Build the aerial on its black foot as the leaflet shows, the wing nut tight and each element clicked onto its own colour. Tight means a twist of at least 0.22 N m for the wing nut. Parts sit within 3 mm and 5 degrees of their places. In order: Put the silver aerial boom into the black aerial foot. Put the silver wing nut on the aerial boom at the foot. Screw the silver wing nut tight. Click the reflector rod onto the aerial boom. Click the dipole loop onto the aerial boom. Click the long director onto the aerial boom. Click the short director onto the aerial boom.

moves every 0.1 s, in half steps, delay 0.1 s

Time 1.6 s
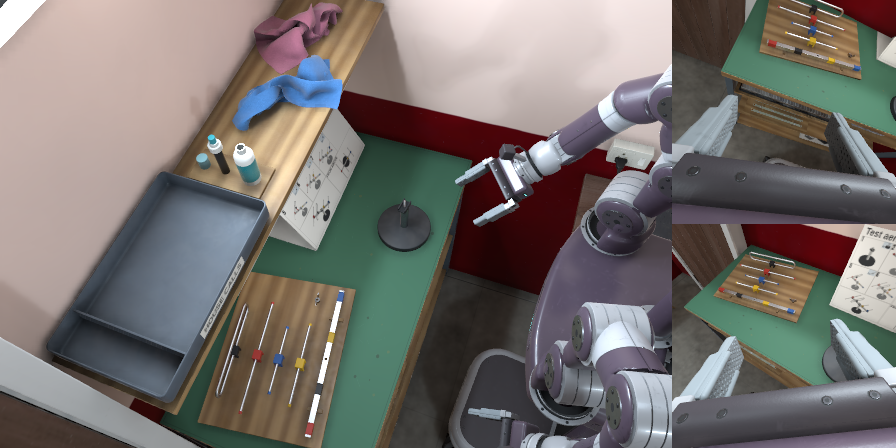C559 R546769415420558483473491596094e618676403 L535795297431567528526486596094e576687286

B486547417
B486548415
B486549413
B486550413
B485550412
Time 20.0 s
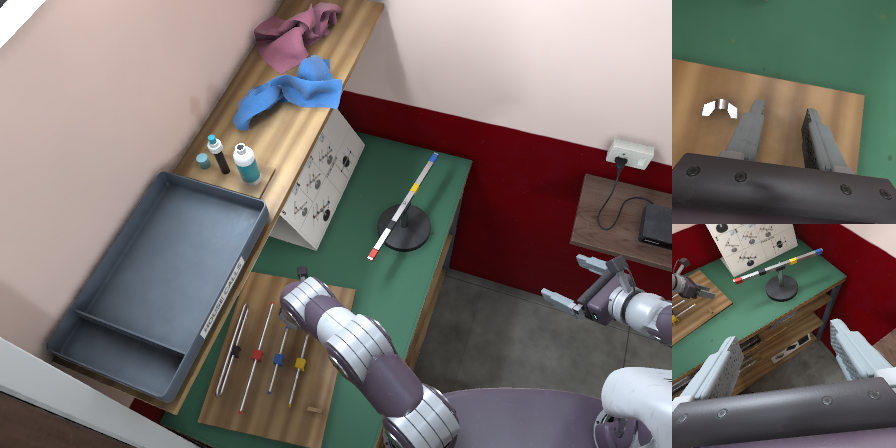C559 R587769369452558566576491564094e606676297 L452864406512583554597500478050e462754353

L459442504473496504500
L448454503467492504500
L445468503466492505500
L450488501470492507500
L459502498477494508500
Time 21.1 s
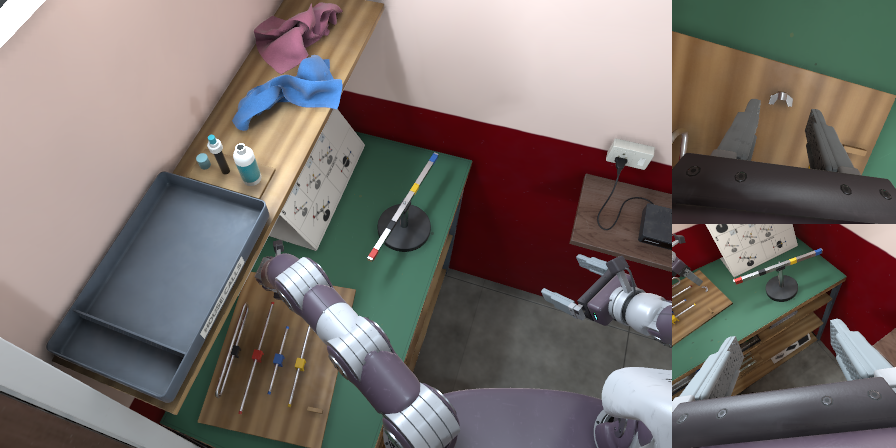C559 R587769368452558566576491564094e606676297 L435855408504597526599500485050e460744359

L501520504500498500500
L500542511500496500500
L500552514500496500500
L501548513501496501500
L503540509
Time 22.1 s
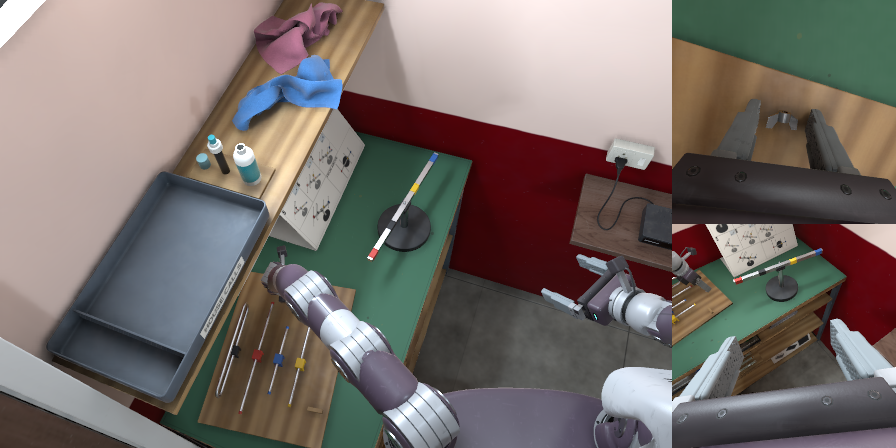C559 R587769368452558566576491564094e606676297 L435869411503597526599500488050e461761360

hold
L501500499
L501504496
L501504496
hold
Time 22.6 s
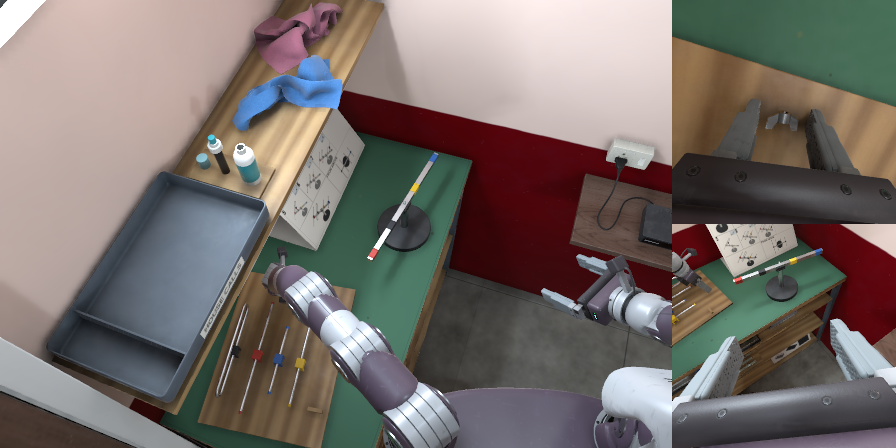C559 R587770369452558566576491564094e606676297 L435870411503597526599500488050e461762360

hold
hold
L501496499500500500460
L501496499500500500460
L501496499500500500460
L503498497500500500490
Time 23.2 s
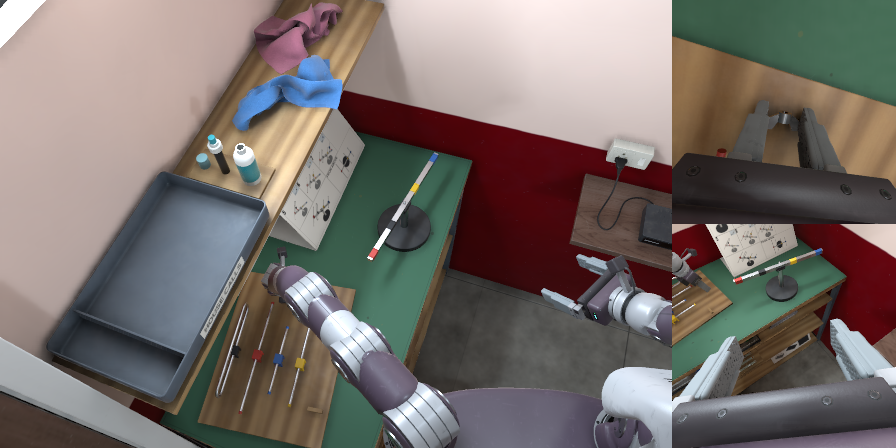C559 R587769369452558566576491564094e606676297 L435870411503597526599500488034e461762359

L503490497500500500490
L503476497500500500490
L501462499500502503500
L501454496497508506500
L503462494491518511500
L503480494486528520500
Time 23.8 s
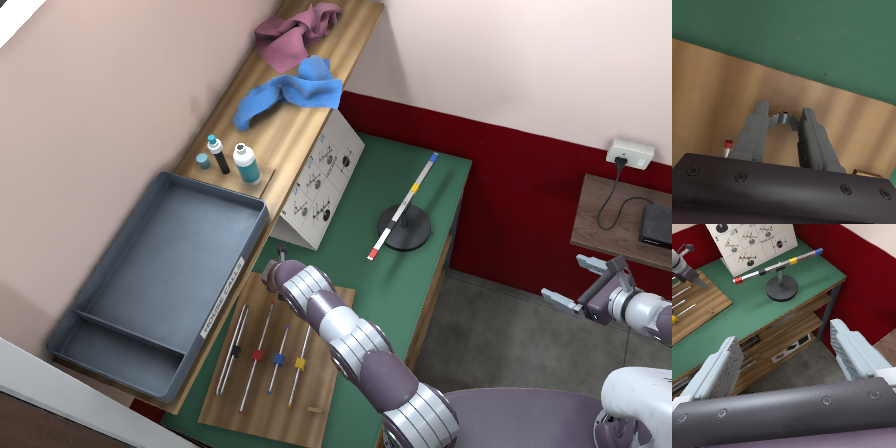C559 R587769369452558566576491564094e606676297 L435865411502597526599501487034e461755360

L502494493481536527500
L500496492480542531500
L500496492478548535500
L502496493478550535500
L502496493478548535500
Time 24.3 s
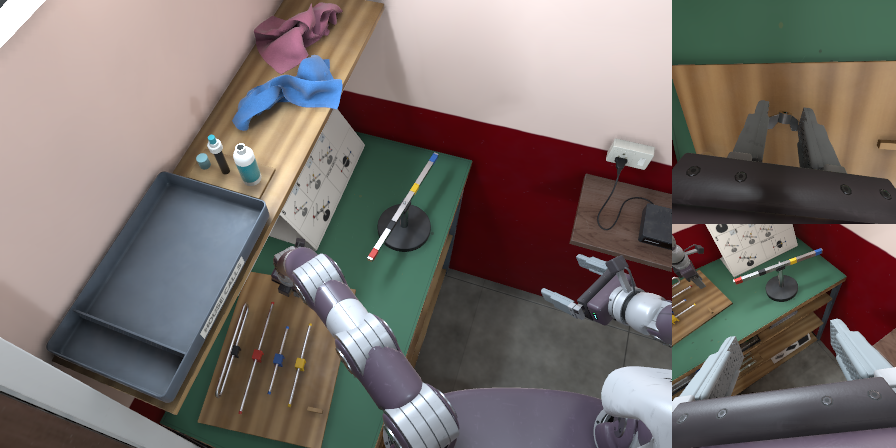C559 R587770369452558566576491564094e606676297 L435861410485598512586519452034e467751364

L502496493477548536500
L500496494477548536500
L499496496477548536500
L500494497478548535500
L500492497480548536500
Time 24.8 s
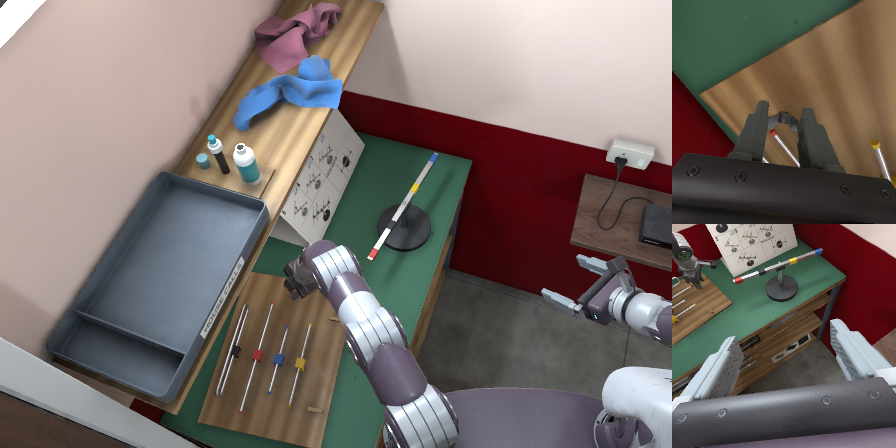C559 R587769369452558566576491564094e606676297 L435861409459591505549527417034e476752369

L501492499480548536500
L501494499478548535500
L503494500478546535500
L503494500480546534500e520514509
L503494500481544532500
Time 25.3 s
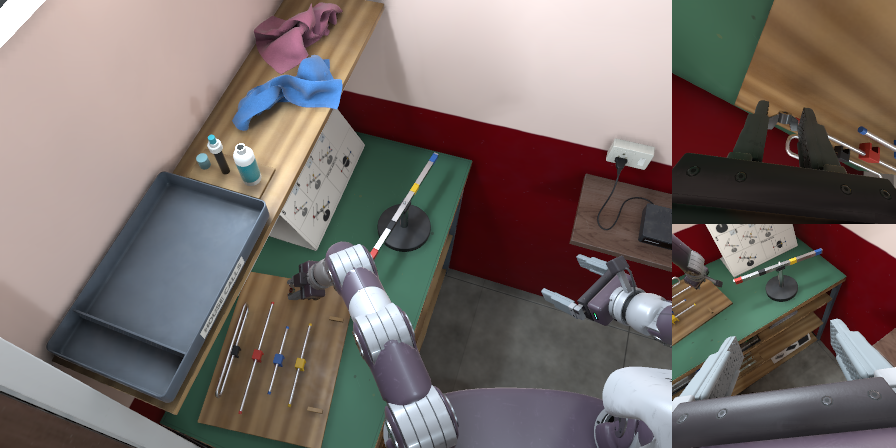C559 R587769369452558566576491564094e606676297 L435860409437576512501517401034e483754370

L503496500484538527500
L503506500487528521500
L503522497491520514500
L501530499494512508500
L501530499
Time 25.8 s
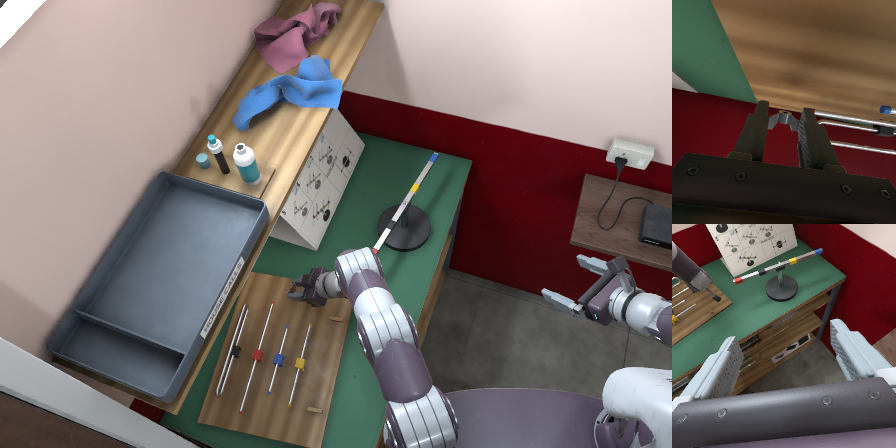C559 R587769368452558566576491564094e606676297 L435861409427565523471501404033e486760371

L501522499
hold
hold
hold
hold
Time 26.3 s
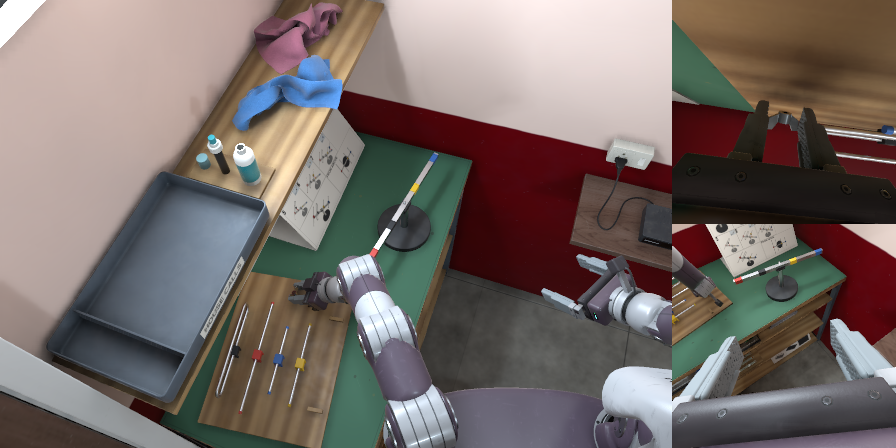C559 R587769369452558566576491564094e606676297 L435866409426563525467498406033e486765370

L501500499
L501506499
L501508499
L501508499
L501506499
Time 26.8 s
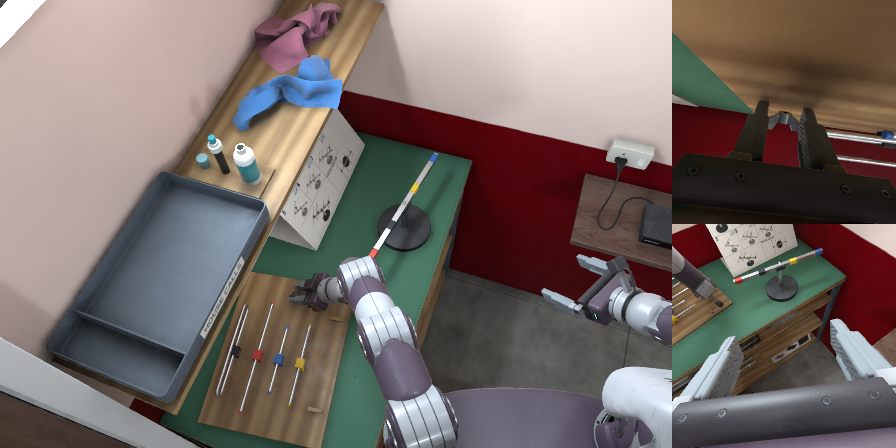C559 R587770369452558566576491564094e606676297 L435868409426563524467498406033e486767370

hold
L501498499
hold
hold
hold
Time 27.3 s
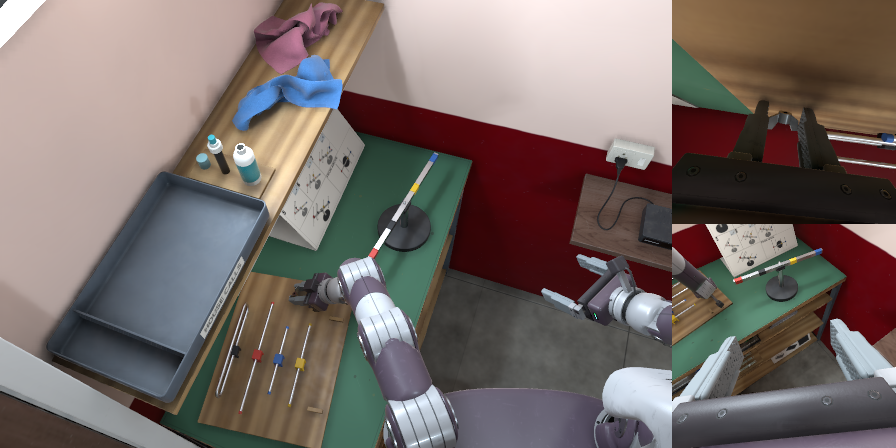C559 R587770369452558566576491564094e606676297 L436868409426563524467498406033e486768370

hold
hold
L500498497500500500517
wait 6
L510486496
L521472490
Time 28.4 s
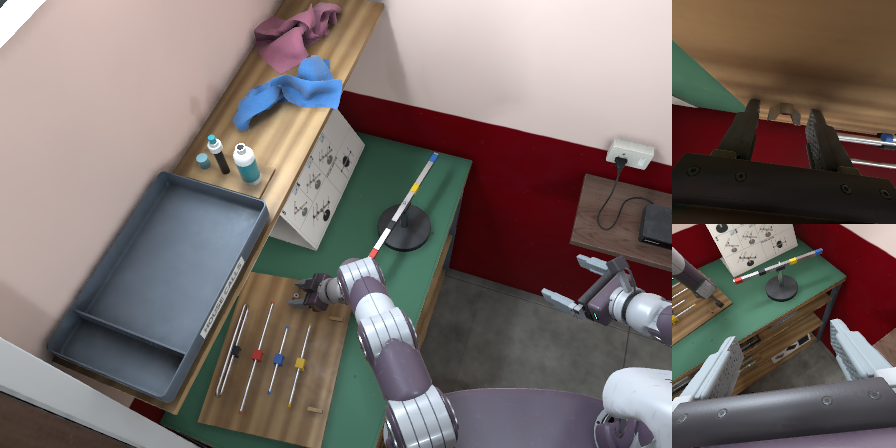C559 R587769369452558566576491564094e606676297 L435868409426563524467498406050e486768370

L528462489
L530460488
L528464489
L524470491
L513480493
